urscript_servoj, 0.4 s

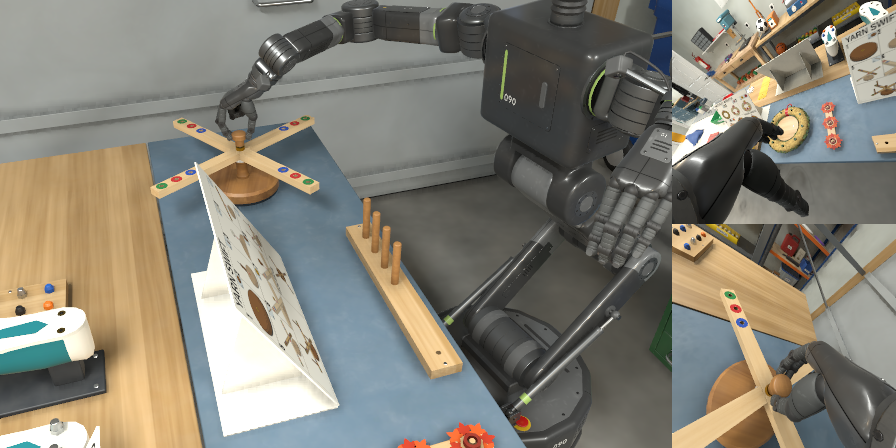R joints 77 67 -75 94 50 -72 65, 546 -446 154, 1 0 -100, 83 -55 0, 28, tips 15 25 124, 24 67 125, 6 69 125, -10 41 58, -21 40 52. L joints 102 92 -59 115 83 -97 37, 362 463 384, 0 0 -100, -96 -29 0, 96, tips 15 12 123, 21 -106 124, 4 -106 125, -13 -107 122, -28 -104 102. Torso joints 262. Base. Camera 990 865 852, -39 -72 -58, -88 48 0
servoj([1.3367, 1.1722, -1.3026, 1.6452, 0.8777, -1.2547, 1.1396]) # right
rq_move(180) # right
set_thumb([0.015, 0.025, 0.124]) # right
set_index([0.024, 0.067, 0.125]) # right
set_middle([0.006, 0.069, 0.125]) # right
set_ring([-0.010, 0.041, 0.058]) # right
set_little([-0.021, 0.040, 0.052]) # right
servoj([1.7848, 1.6018, -1.0349, 2.0136, 1.4447, -1.6849, 0.6459]) # left
rq_move(0) # left
set_thumb([0.015, 0.012, 0.123]) # left
set_index([0.021, -0.106, 0.124]) # left
set_middle([0.004, -0.106, 0.125]) # left
set_ring([-0.013, -0.107, 0.122]) # left
set_little([-0.028, -0.104, 0.102]) # left
set_torso([0.262])
set_base([0.000, 0.000, 0.0000])

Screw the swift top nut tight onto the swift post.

servoj([1.3760, 0.8838, -1.2864, 1.3836, 0.7831, -1.8451, 1.8685]) # right
rq_move(220) # right
set_thumb([0.017, 0.037, 0.122]) # right
set_index([0.023, 0.061, 0.124]) # right
set_middle([0.006, 0.062, 0.123]) # right
set_ring([-0.011, 0.042, 0.056]) # right
set_little([-0.021, 0.041, 0.051]) # right
servoj([1.7837, 1.6022, -1.0360, 2.0136, 1.4444, -1.6830, 0.6460]) # left
